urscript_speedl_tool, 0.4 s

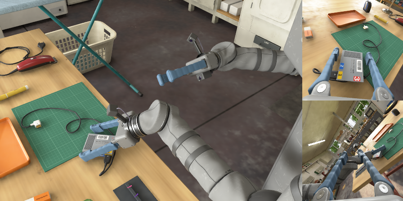R 54 479 644, -79 -9 -60, -49 69 54, 34. L -170 655 551, -83 55 12, 13 -2 99, 92. Camera 676, 1 66 75, 100 -2 0

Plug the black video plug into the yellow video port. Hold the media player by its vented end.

speedl(in_tool([0.000, 0.000, 0.000, 0.00, 0.00, 0.00]), a=5) # right
rq_move(184) # right
speedl(in_tool([0.004, -0.001, -0.009, 0.00, 0.00, 0.00]), a=5) # left
rq_move(62) # left
